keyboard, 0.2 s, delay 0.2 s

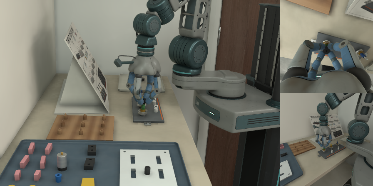R 29 430 1221, 0 100 0, 45 0 89, 19, tips 0 -18 156, 19 0 157, 0 20 156, -19 0 157. Base. Camera 504, 1 32 95, 100 -4 0

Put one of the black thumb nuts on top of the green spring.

> d1 f1 q14 z9 thumb 0 -4 0 index 5 0 0 middle 0 5 0 ring -4 0 0
